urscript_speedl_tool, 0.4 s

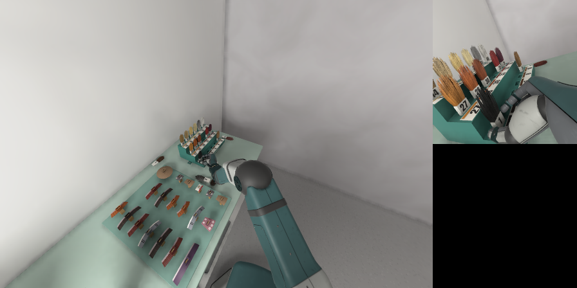R -93 687 624, -79 43 44, 49 0 87, 20, tips 16 22 125, 15 70 126, 7 44 67. Base. Head 28 42. Camera 727, 0 67 74, 100 0 0

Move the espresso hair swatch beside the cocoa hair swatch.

speedl(in_tool([-0.006, 0.000, -0.036, -0.02, 0.00, 0.01]), a=5)
rq_move(205)
set_thumb([0.000, 0.003, 0.000])
set_index([0.000, -0.002, 0.000])
set_middle([0.000, -0.001, 0.014])
set_base([0.000, 0.000, 0.000])
set_head([0.00, 0.00])
